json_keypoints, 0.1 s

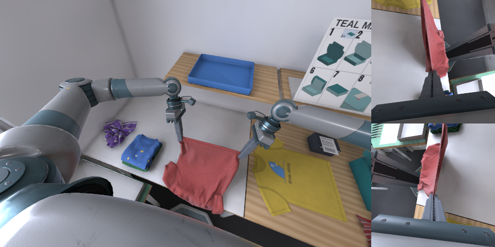R 458 -138 1011, -35 25 -90, 93 0 -36, 3. L 460 159 1011, -36 -24 -90, -93 1 37, 3. Base. Head 18 52. Camera 128 23 1593, 58 19 -79, 31 -95 0
{"right": {"points": [499.4, -167.9, 1119.9, 447.2, -138.2, 1015.4, 468.3, -138.3, 1007.3]}, "left": {"points": [503.0, 188.0, 1119.0, 449.5, 159.6, 1014.8, 470.6, 159.4, 1006.5]}, "base": [0.0, 0.0, 0.000], "head": [0.315, 0.909]}

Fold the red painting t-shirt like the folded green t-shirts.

{"right": {"points": [501.4, -168.7, 1116.2, 451.8, -139.0, 1010.5, 470.5, -139.1, 1003.6]}, "left": {"points": [505.4, 187.9, 1114.1, 454.6, 159.1, 1008.8, 473.3, 158.8, 1001.8]}}
